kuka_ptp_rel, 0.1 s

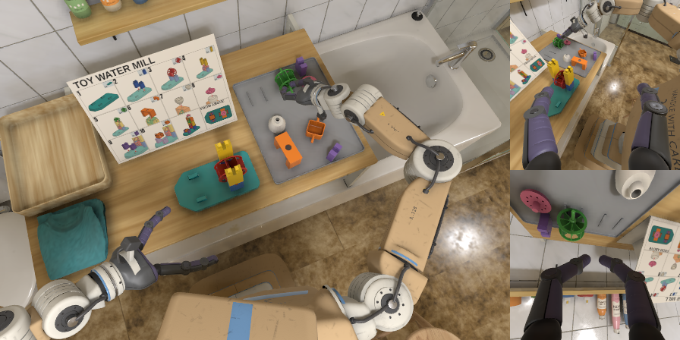R joints 96 55 -103 79 -34 -4 10, 629 -388 1001, 72 20 -66, -26 97 1, 12, tips 0 -15 146, 0 14 147. L joints 98 32 -40 144 -74 5 -115, 275 14 1215, 25 -82 -52, -89 -40 21, 126, tips 0 75 146, 0 -74 147. Torso joints 506. Base. Camera 141 -80 1880, 30 -12 -95, -37 -93 0

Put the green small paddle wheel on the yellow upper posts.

R: PTP_REL {A1 -1.40, A2 -2.08, A3 0.16, A4 -3.69, A5 0.74, A6 -1.44, A7 1.39}
R: GRIP(12.1)
